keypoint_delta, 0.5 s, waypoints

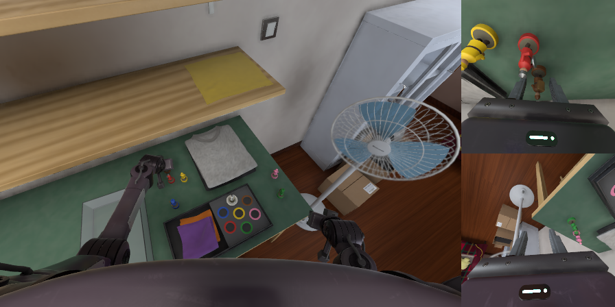R 320 685 196, 16 88 44, -94 0 34, 44. L -323 787 476, -8 88 46, -98 0 -19, 47. Base. Head 0 54. Camera 822, 0 81 58, 100 0 0

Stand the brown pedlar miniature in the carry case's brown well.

R500500500 L500500500546499509454500491 B500500500 E501500
